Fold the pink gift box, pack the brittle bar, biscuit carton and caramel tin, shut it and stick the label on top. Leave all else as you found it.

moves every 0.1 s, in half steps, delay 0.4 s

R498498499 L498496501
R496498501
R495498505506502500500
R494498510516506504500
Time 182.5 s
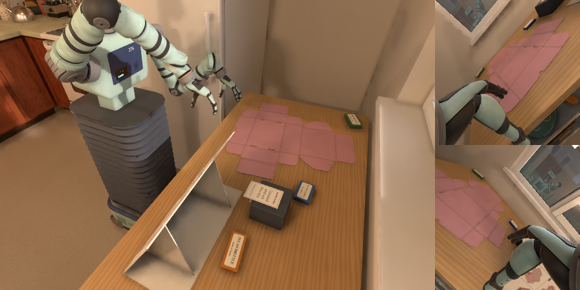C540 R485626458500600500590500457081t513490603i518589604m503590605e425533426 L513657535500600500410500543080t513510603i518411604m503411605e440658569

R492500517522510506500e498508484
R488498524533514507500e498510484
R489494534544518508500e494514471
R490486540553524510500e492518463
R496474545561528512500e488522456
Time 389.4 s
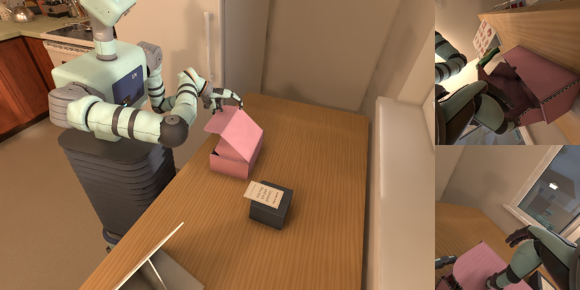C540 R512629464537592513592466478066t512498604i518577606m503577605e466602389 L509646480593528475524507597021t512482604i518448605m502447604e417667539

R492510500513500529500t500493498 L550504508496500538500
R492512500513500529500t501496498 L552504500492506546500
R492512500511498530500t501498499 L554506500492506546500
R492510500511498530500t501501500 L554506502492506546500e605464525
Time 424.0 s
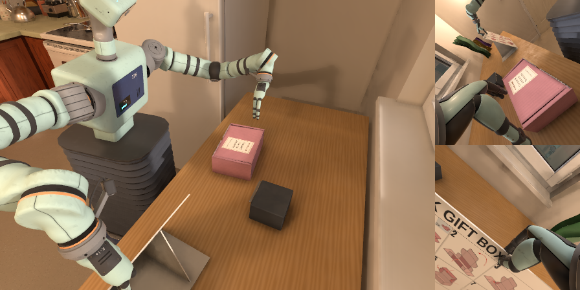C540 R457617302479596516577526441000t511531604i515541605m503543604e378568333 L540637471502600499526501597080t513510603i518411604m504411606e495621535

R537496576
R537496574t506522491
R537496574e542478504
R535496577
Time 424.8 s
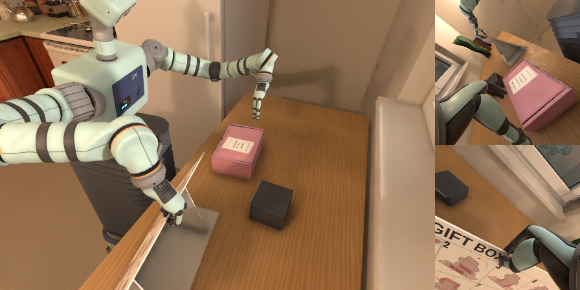C540 R474617335478596515577527442000t509531604i515540605m503544605e391562333 L540637471502600499526500597080t513510603i518411604m504411606e495621535

R524496551t510522491m500494497
R511496532
R507496522
R507496518
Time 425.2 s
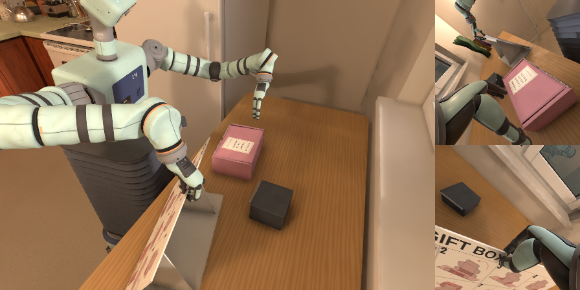C540 R483617350478596515578527443000t508531604i515540605m503544605e402558335 L540637471502600499526500597080t513510603i518411604m504411606e495621535

R505496512 L498498502
R500496504500500498500
Rt511523490i502491496
hold
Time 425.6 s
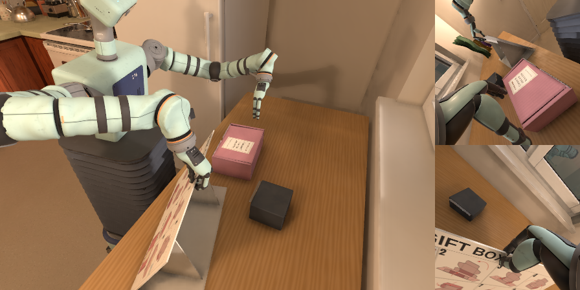C540 R485617356478596515578527443000t508531604i515540604m502544605e407556337 L540637471502600499526501597080t513510603i518411604m504411606e495621535

R498498502500500498500t511522490i501493496
R498498502i498495498m501492496
R500496502500504498500t511530484i496490495m502489494
R502496500500512500500t512531482i497486492m502487492
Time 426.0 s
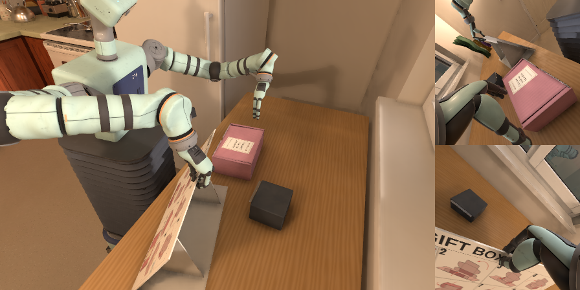C540 R486617356478596515578526443000t510532604i519539605m502545605e407556337 L540637471502600499526501597080t513510603i518411604m504411606e495621536

R502498500500518500500t512533481i496483491m502484491
R502498500500520500500m500482490
R502496500500518500500
R502498500500518500500t514532481m501483491
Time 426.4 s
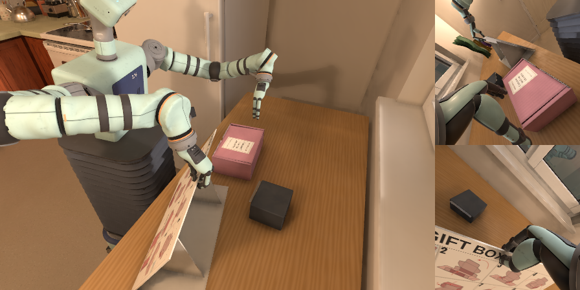C540 R486617356479597516576526441000t510534603i520540605m504546605e407556337 L540637471502600499526501597080t513510603i518411604m504411606e495621535

R502498500500518498500m501482490
R502496502500520498500e514488509
R502498502500516500500
R500498500t516532481
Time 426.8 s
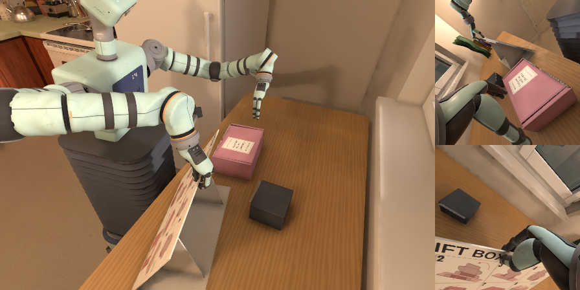C540 R487617356482596519567526431000t509534603i518539605m504547606e409555338 L540637471502600499526501597080t513510603i518411604m504411606e495621535

hold
hold
hold
Rt517533480
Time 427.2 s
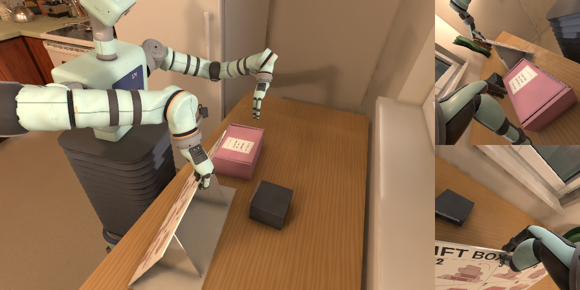C540 R488617356484597521560526424000t509534603i518539604m503547606e411553339 L540637471502600499526501597080t513510603i518411604m504411606e495621535

R500488500t510518492i499492496m501490495
R506474498t499500500i500499500m500499500
R512462497t499499500i500501500m500501500
R514460497t499499500i498501500m500502500
R510454498t500502499i499498499m500500499
R502444502t501501500i499500500m500501500
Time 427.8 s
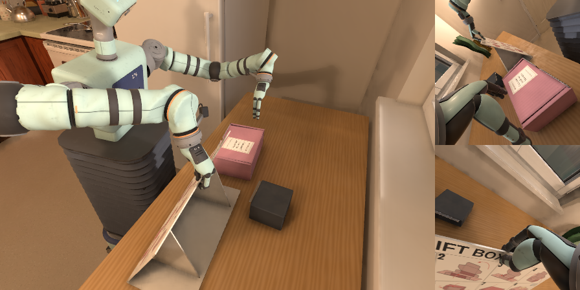C540 R488615356484596521560526424000t510533604i520540605m503547606e411553340 L540637471502600499526501597080t513510603i518411604m504411606e495621535

R490442504t501497499i500506500m500505500
R482446507t502490500i501517501m500510499
R470454509t503485501i500520502m500514500
R459462514t503482501i500522501m501516500
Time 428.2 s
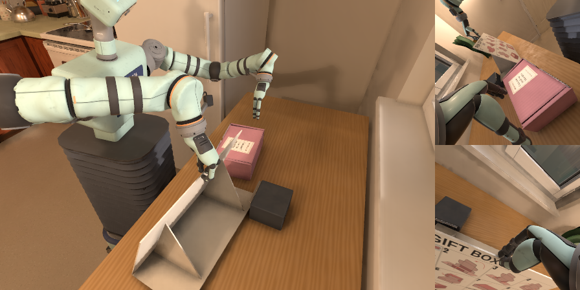C540 R491605355484597521560526424000t508532603i518538604m503548606e411550341 L540637471502600499526501597080t513510603i518411604m504411606e495621535

R451468516t502481501i500521500m501517500
R447470518t501481500i500520499m501517499
R459476514t501481500i500520499m500518499
R480488507t501482499i500518499m500517500
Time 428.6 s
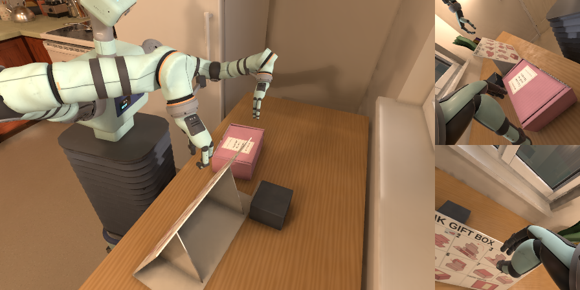C540 R485595357484597521560526424029t511518604i518558606m503562606e406548341 L540637471502600499526501597080t513510603i518411604m504411606e495621535

Rm500512500
hold
hold
R520508509500492500500t500507501i499493501m500494500
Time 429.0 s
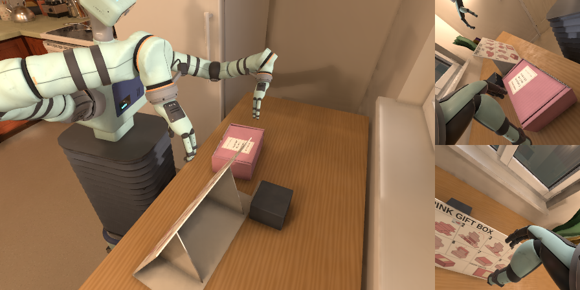C540 R477591360485597521560526424076t512495605i518584605m503583605e400548340 L539637471502600499526501597080t513510603i518411604m504411606e495621535

R545520516500482500500t500512501i499488501m500488500
R555526518500480500500t500516501i500489500m500488500
R557526518500480498500t500513500m500488500
R555526518500480498500t500512500i500494499m500488500e553502516
